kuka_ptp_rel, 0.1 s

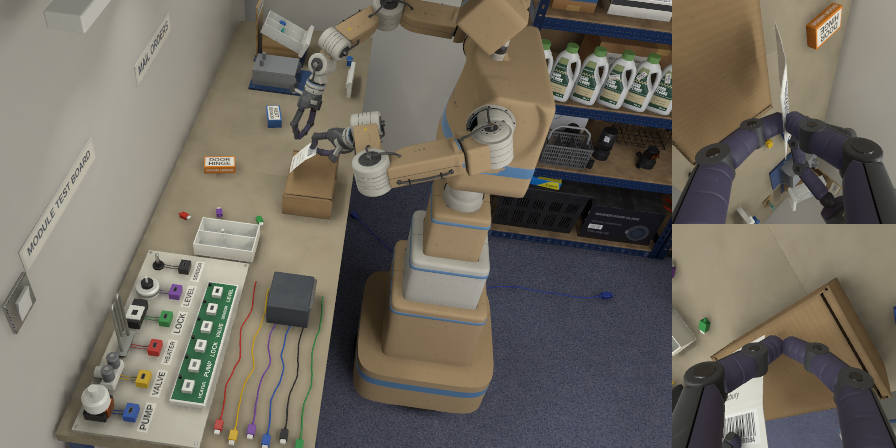R joints 97 8 -116 64 -47 14 -80, 538 -76 160, 21 31 -93, -56 -74 -37, 0, tips 0 -8 145, 0 5 146. L joints 74 18 -89 107 -49 -55 -35, 475 12 186, 67 -37 -65, 70 2 71, 0, tips 0 7 145, 0 -5 146. Torso joints 566. Base. Camera 330 1589 1428, 3 -71 -70, -99 -12 8

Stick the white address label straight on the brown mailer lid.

R: PTP_REL {A1 -0.12, A2 -0.23, A3 0.03, A4 -0.07, A5 0.02, A6 -0.14, A7 0.13}
L: PTP_REL {A1 -0.29, A2 0.11, A3 -0.43, A4 0.00, A5 0.92, A6 -0.23, A7 -0.62}
